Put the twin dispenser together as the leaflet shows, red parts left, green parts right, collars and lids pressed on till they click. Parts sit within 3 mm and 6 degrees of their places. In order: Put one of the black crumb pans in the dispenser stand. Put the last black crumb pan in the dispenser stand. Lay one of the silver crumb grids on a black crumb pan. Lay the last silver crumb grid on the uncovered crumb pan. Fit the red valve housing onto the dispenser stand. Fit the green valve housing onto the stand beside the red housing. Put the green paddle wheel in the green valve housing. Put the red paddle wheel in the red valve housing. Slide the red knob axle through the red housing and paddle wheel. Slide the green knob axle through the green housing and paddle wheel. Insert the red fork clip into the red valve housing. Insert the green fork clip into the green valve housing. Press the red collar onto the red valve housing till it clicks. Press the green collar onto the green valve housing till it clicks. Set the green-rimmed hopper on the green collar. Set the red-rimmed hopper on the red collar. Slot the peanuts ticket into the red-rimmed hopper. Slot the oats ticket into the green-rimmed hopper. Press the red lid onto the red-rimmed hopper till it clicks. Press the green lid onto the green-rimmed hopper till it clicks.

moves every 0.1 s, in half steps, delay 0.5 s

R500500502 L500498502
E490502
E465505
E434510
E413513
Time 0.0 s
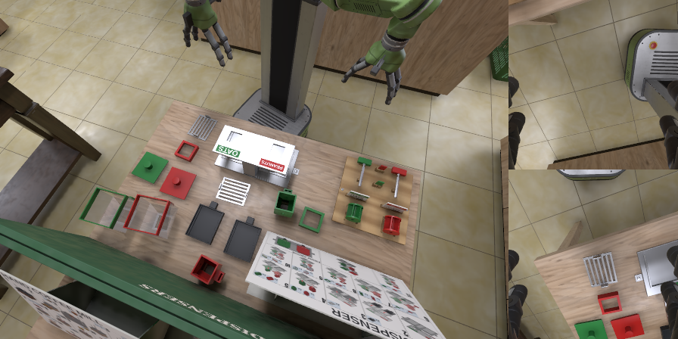C566 R461633414500600500579500439126t518426647i518574647m482574647r482426647e467589489 L586647385500600500421500562126t518574647i518426647m482426647r482574647e545602447

E412513
R499498503 E434509
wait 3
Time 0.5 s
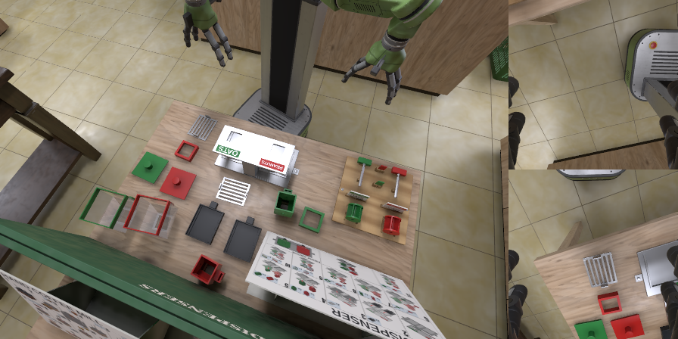C566 R461633414500600500579500439126t518426647i518574647m482574647r482426647e467589489 L587647385500600500421500562126t518574647i518426647m482426647r482574647e545602447

hold
hold
hold
hold
B503501502
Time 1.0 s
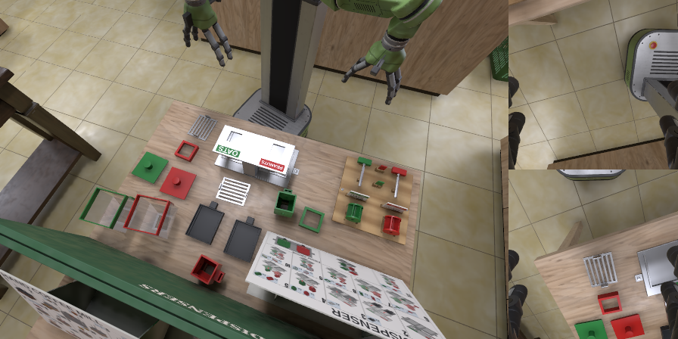C566 R461633414500600500579500439126t518426647i518574647m482574647r482426647e467589489 L587647385500600500421500562126t518574647i518426647m482426647r482574647e545602447

B510504505
B519508510
B528511515
B536515520
B544518524
B550521527
B555523530
B558525532
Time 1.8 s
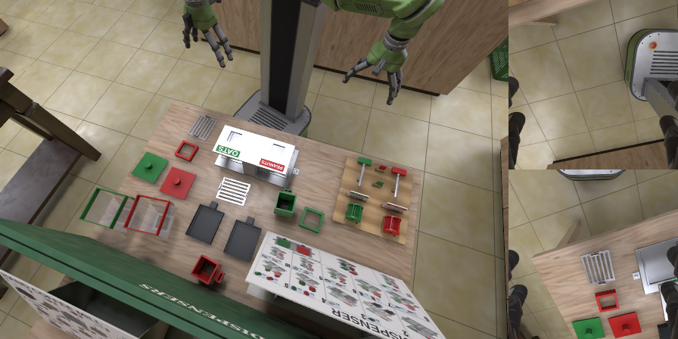C566 R461633409500600499580500440126t518426647i518574647m482574647r482426647e465589481 L587647382500600500420500560126t518574647i518426647m482426647r482574647e544602441

B561526534
B561526534
B560526533
B558525532
B555523530
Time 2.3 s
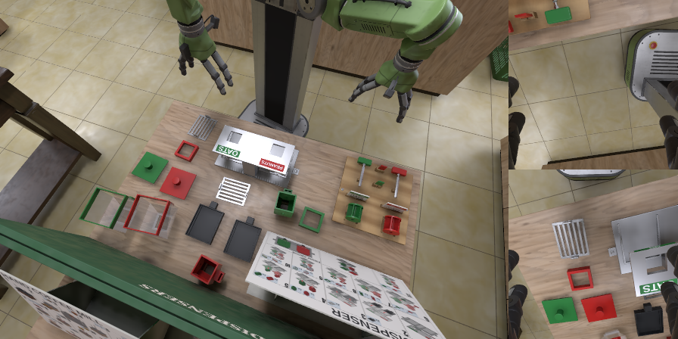C566 R462633381500600500585500447126t518426647i518574647m482574647r482426647e461589456 L590647364500600500415500553126t518574647i518426647m482426647r482574647e543602422

B550521527
B543518524
B536515520
B527511515
B519507510
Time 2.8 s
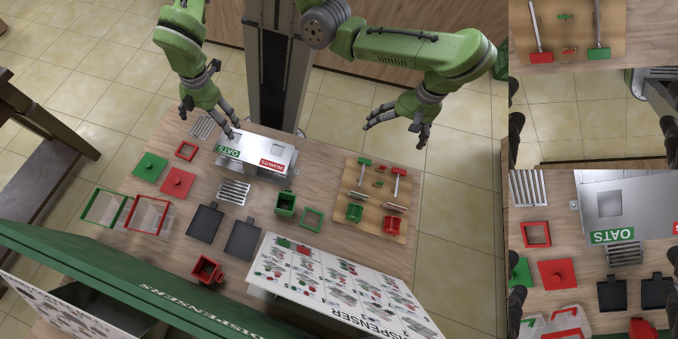C566 R468633342500600500590500457126t518426647i518574647m482574647r482426647e458589417 L597647340500600500410500543126t518574647i518426647m482426647r482574647e543602393

B509504505
hold
hold
hold
hold
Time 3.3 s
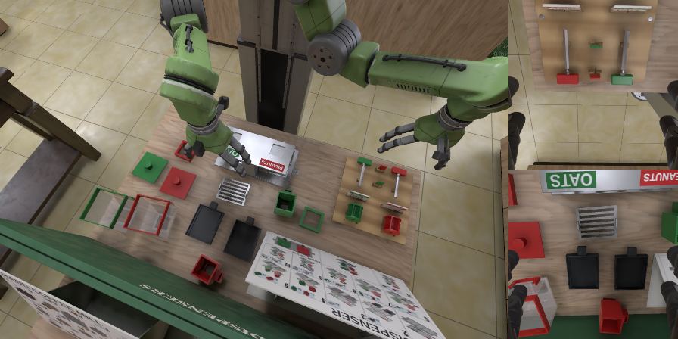C566 R475633315500600500594500465126t518426647i518574647m482574647r482426647e458589388 L604647324500600500406500535126t518574647i518426647m482426647r482574647e545601372

hold
hold
L498500501
hold
hold
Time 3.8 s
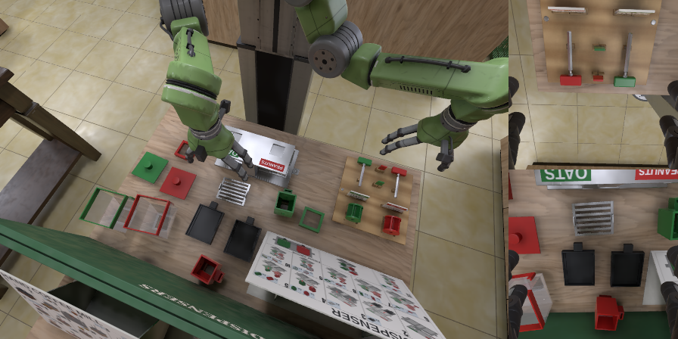C566 R475633315500600500594500466126t518426647i518574647m482574647r482426647e459589387 L604647324500600500406500535126t518574647i518426647m482426647r482574647e546602371

hold
R491524498499504496500t500504500i500496500m500496500r500504500
R483552490500510494500t500509500i500491500m500491500r500509500
R478578481500518492500t500507502i500494502m500494502r500506502
R477590475498522492500t500516503i500476504m500476504r500524504
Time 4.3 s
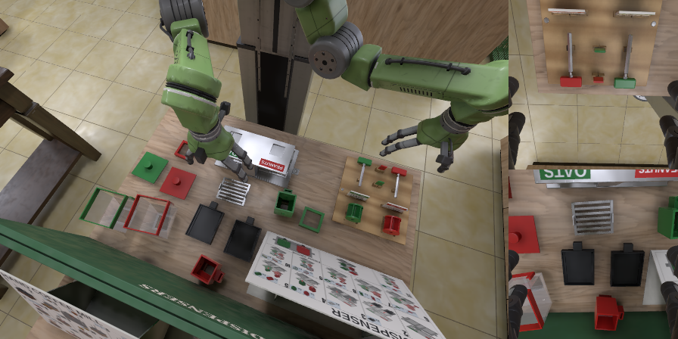C566 R475633314500600500594500465126t518426647i518574647m482574647r482426647e459589387 L604647323500600500406500535126t518574647i518426647m482426647r482574647e546602371

R471598469496518495500t500501499i500498499m500498499r500502499
R463596462
R456594460499500502500t500496498i500508497m500508497r500492497
R450592462497492505500t500508501i500487501m500487501r500513501
R449590464498486507500t500524502i500464500m500464500r500536500
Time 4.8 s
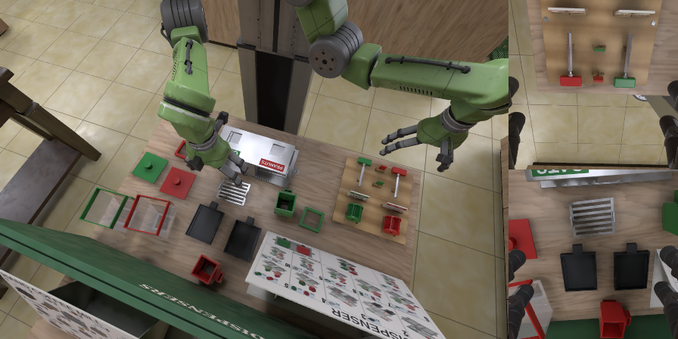C566 R473642312503600500591497459117t518433647i518567647m482567647r482433647e458593386 L604647324500600500406500535126t518574647i518426647m482426647r482574647e546602371

R452588469498484507500t500499499i500502499m500502499r500498499
R465572478498486507500
R480556489497490505500t500486498
R491530496
hold
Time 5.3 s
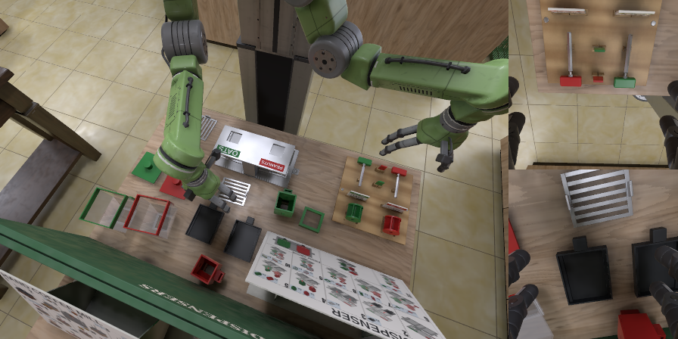C566 R463667302504600500589496454107t518438647i518561647m482561647r482439647e456601379 L604647324500600500406500535126t518574647i518426647m482426647r482574647e546602371

hold
hold
hold
hold
R502516499t500507500i500495500m500495500r500505500
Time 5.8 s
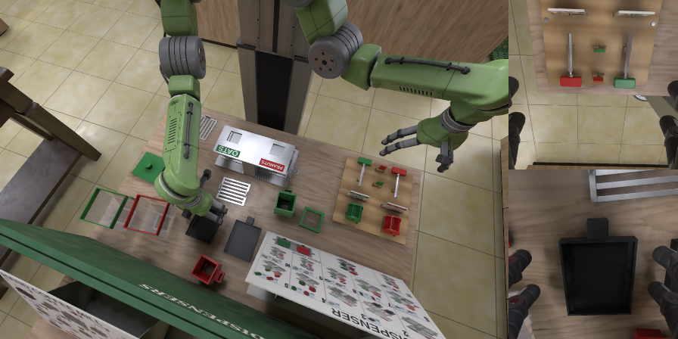C566 R456684297501600501593500463108t518437647i518562647m482562647r482438647e455604372 L604647324500600500406500535126t518574647i518426647m482426647r482574647e546602371

R501534498
R502544499i500495500m500495500r500505500
R500540500i500495500m500495500r500505500
R499530502i500495500m500495500r500505500
R499518502t500501500i500494500m500494500r500505500
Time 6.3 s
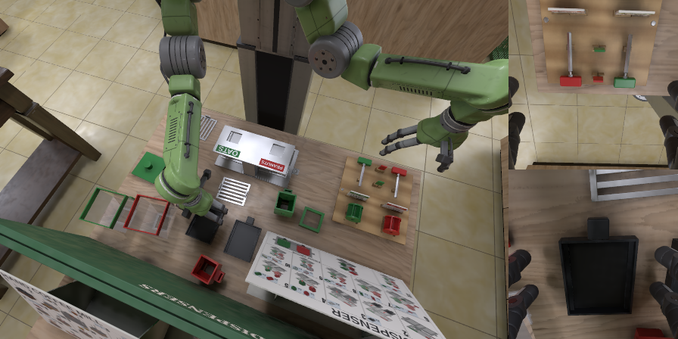C566 R455684297500600500593500463109t518437647i518562646m482562646r482438647e455605372 L604647324500600500406500535126t518574647i518426647m482426647r482574647e546602371

Rt500502500i500494500m500494500r500506500
R501502502t500503500i500494500m500494500r500506500
Rt500504500i500494500m500494500r500501500
R501498502t500504500i500499500m500500501
R499492502t500505500i500490500m500490500r500511500
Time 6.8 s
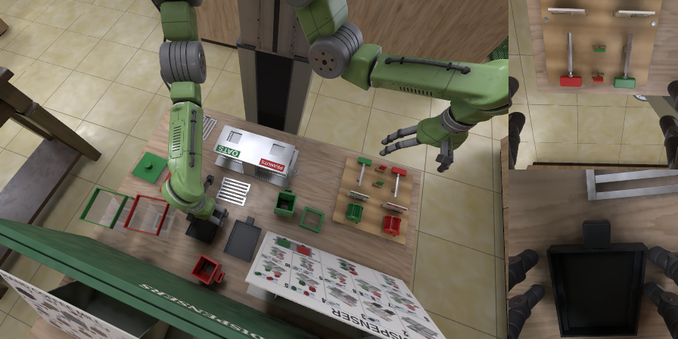C566 R456694296500600500593500463094t518444647i518554646m482555646r482446646e455606369 L604647324500600500406500535126t518574647i518426647m482426647r482574647e546602371

R499484502t500520500i500469497m500468497r500534497
R499472502t500534495i500449487m500449487r500551488
R501466502t500539493i500445483m500444483r500557484
R501464502i500446484
R501468502m500446484
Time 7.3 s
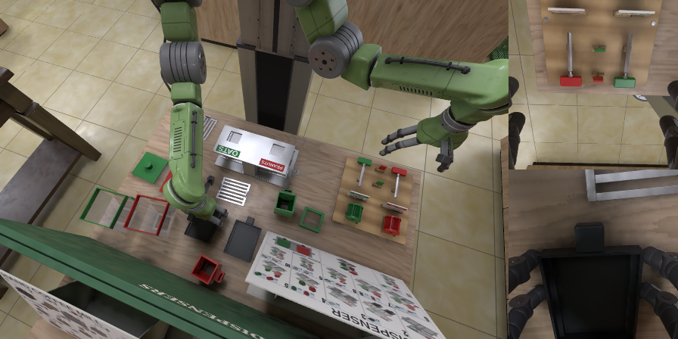C566 R456694296500600500593500463087t518447647i518550646m482551646r482447646e455606369 L604647324500600500406500535126t518574647i518426647m482426647r482574647e546602371

R499480502
hold
hold
hold
hold
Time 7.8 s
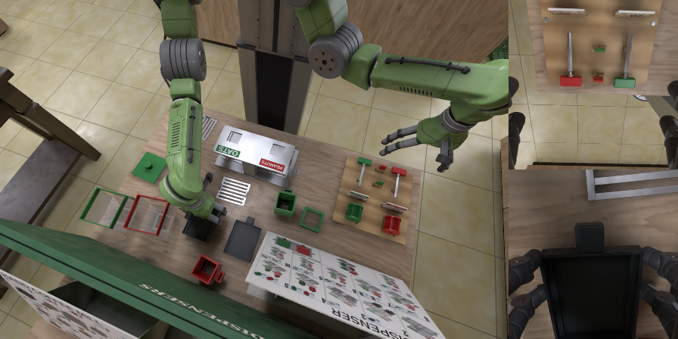C566 R456688296500600500593500463083t518449647i518548646m482549646r482450646e455605371 L604647324500600500406500535126t518574647i518426647m482426647r482574647e546602371

hold
R499498504
hold
hold
hold
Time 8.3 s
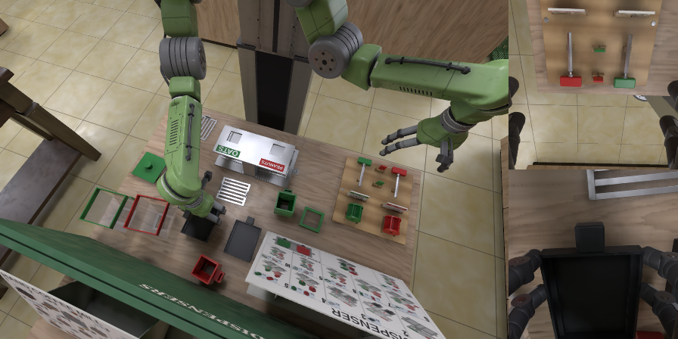C566 R456686296500600500593500463083t518449646i518548646m482549646r482450646e455605371 L604647324500600500406500535126t518574647i518426647m482426647r482574647e546602371

R511494524501494502500 L486500485503514503500t500494500i500506500m500506500r500494500
R522488550502490501500 L471504469506528507500t500489500i500511500m500511500r500489500
R519472576502490501500 L458506453508540512500t500491503i500513504m500513504r500487504
R505454586 L448506446509548516500t500501500i500500499m500500499r500500499
R484438585500502500500 L442504441507552517500t500500499i500501499m500501499r500499499e524476467
R465430576499508498500e492494579 L440506440507554517500t500501498i500499498m500499498r500501498e521470463
R446426562499510498500 L438504440505554517500t500497499i500502499m500502499r500498499e518472460
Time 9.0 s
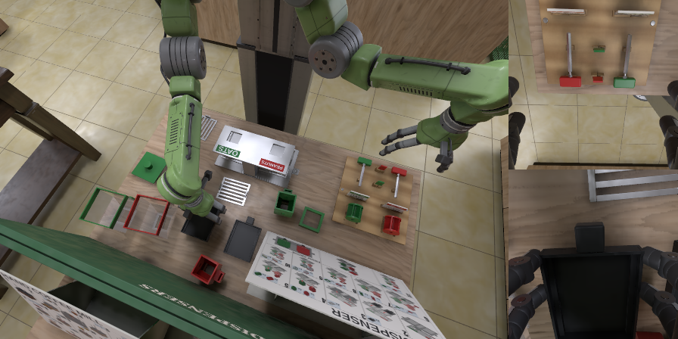C566 R457685299500600500594501466083t518449646i518548646m482549646r482450646e456606376 L602647322498600502409498540125t518571647i518429647m482429647r482571647e547601370

R433426551502510499500 L434504441503554518500t500490502i500515502m500515502r500485502e516476458
R420428534502508499500 L430500442501552518500t500476502i500534501m500534501r500466501e510478460
R411436522500506500500 L428500447500552516500t500500499i500498500m500498500r500502500e504478462
R403442508 L423496453497552513500i500488498m500488498r500512498
R398448499 L418492458496550509500t500513498
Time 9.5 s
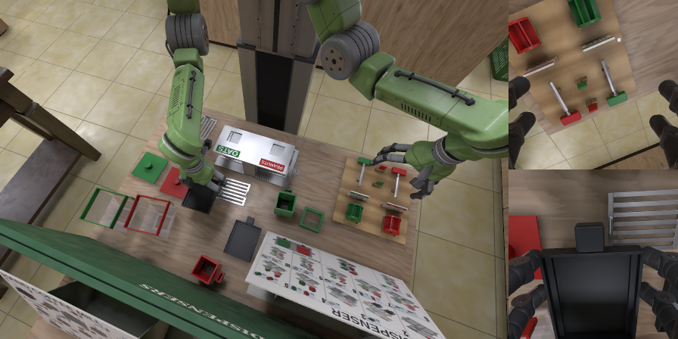C566 R454671319500600500594500465083t518449646i518548646m482549646r482450646e455605398 L589649307488598513436483574114t518566647i518436647m482436647r482564647e553595361

R394452490 L412488468496548507500
R394456485501498502500 L408486475495546504500
R395460481501496502500 L404486481494546500500
R401462479501496502500 L401488487493544498500
R419470483 L401492494493544498500
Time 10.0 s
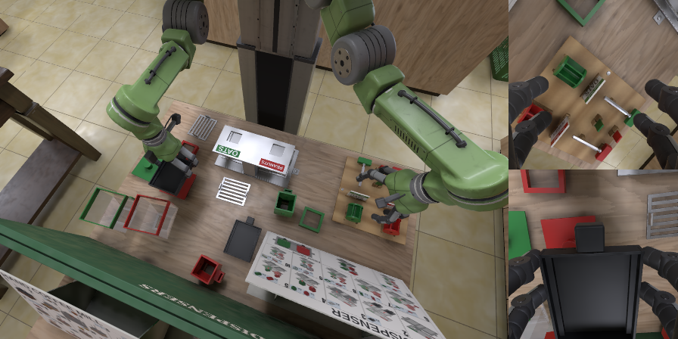C566 R436656325501600499592499461083t518449646i518548646m482549646r482450646e454601400 L572650295483596521475476594096t518558647i518446649m482446649r482554649e554591353

R441476487501498502500 L402496498493544498500
R467486494 L405502501494546500500
L407508502494546500500
L407516502494546502500
L407518500495548504500
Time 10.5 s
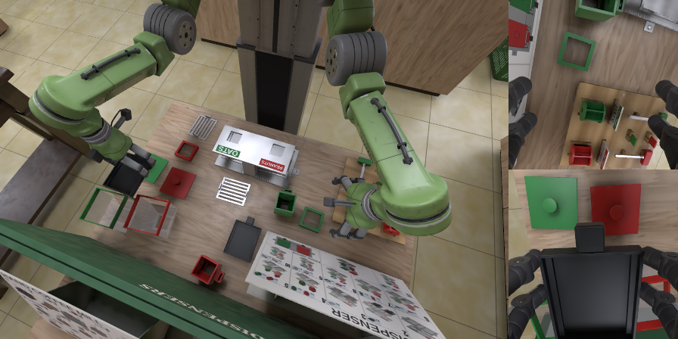C566 R410646321501600500593499463083t518449646i518548646m482549646r482450646e446597388 L548647288492597523516479596109t518563647i518438647m482438647r482562647e549590351

L409526500495550505500
L411530499493550506500
L413534499493550506500
L415538498494550508500
L419540499494552508500
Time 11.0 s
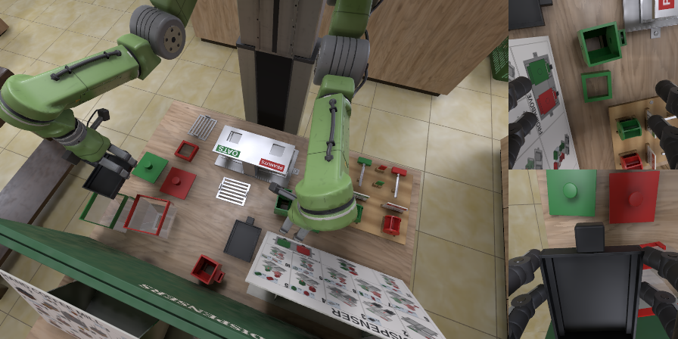C566 R401643319500600500593500464083t518449646i518548646m482549646r482450646e442595383 L521649287503598518557484581109t518563647i518438646m482438646r482562646e541593349

L421542499494552508500
L423546498494552508500
L425550498494552510500
L427552499494554510500
L431554498494554508500
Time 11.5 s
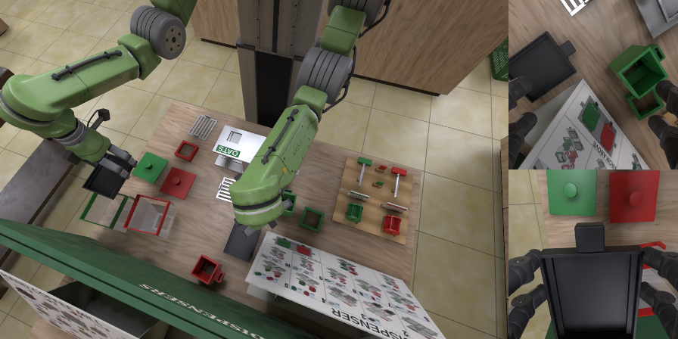C566 R401643319500600500593500464083t518449646i518548646m482549646r482450646e442595383 L500657286506599512585489552109t518563647i518438646m482438646r482562646e534597346

L437558498492554508500
L446560498492552508500
L465554499493544506500
L481542499495532505500
L494524500497518503500
